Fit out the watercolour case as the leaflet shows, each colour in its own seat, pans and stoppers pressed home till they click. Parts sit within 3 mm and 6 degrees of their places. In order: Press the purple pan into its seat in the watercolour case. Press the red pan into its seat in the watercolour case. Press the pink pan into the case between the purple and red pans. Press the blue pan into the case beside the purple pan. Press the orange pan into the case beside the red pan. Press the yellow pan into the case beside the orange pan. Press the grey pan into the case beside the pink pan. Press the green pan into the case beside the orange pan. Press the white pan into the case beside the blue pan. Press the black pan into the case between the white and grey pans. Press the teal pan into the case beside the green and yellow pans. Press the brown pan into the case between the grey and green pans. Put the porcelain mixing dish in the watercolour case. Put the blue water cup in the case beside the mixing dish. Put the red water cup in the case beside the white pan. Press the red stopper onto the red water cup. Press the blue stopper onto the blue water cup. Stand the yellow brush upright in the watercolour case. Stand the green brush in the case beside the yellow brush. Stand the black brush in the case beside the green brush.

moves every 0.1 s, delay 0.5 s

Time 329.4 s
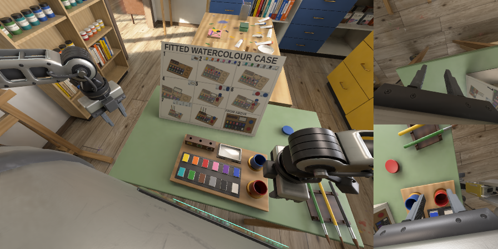C556 R566611269516599495479499402053e619534251 L440607323500600500565500576044e382533283 E520556

R521511532500483504500
R516512526500490502500
R511512517
R506511509
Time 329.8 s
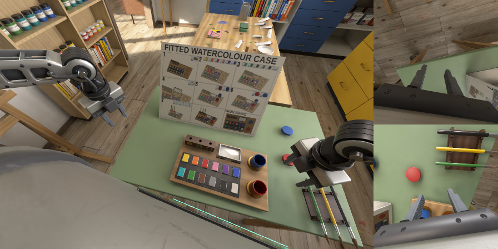C556 R587617279505600499520498402058e627531231 L440607323500600500565500576044e382533284 E520556

R502508504
hold
R500501500
R500501499500499500500
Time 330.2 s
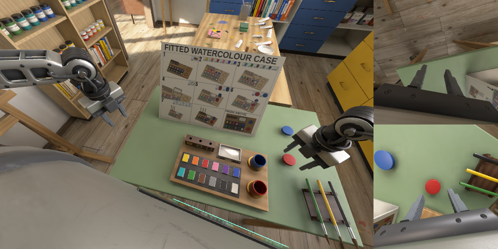C556 R596622291500600500540500409058e626532234 L440607323500600500565500576044e382533283 E520556

hold
R500500500
hold
hold
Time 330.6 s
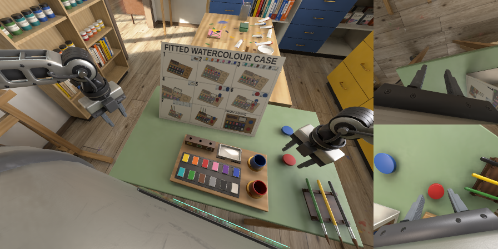C556 R597625293500600500541500409058e625534237 L440607323500600500565500576044e382533283 E520556

R500506500
R500513500
R500513500
R500508500
R500504500
R500502500500500500460
